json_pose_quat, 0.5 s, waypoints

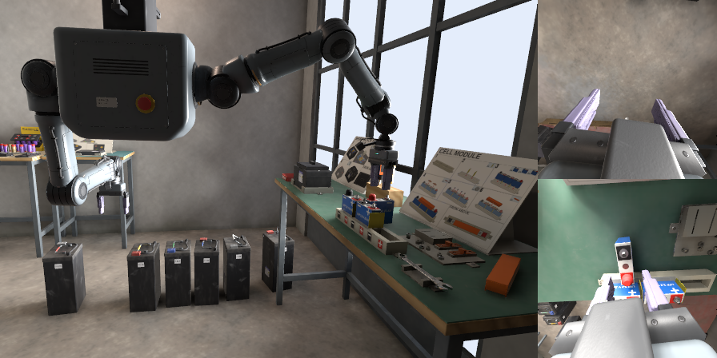R 116 -783 960, 0 0 -100, -96 -27 0, 52. L 455 258 751, 0 0 -100, 0 -100 0, 94. Base. Camera -952 -314 1175, 98 -7 -19, -7 -100 3
{"right": {"position": [0.116, -0.783, 0.960], "rotation": [0.002, -0.796, 0.605, 0.002], "gripper": 0.052}, "left": {"position": [0.455, 0.258, 0.751], "rotation": [0.000, -1.000, 0.000, 0.000], "gripper": 0.094}, "base": [0.000, 0.000, 0.000]}

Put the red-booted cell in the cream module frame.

{"right": {"position": [0.121, -0.788, 0.896], "rotation": [0.000, -0.772, 0.635, 0.001]}, "left": {"position": [0.454, 0.259, 0.751]}}
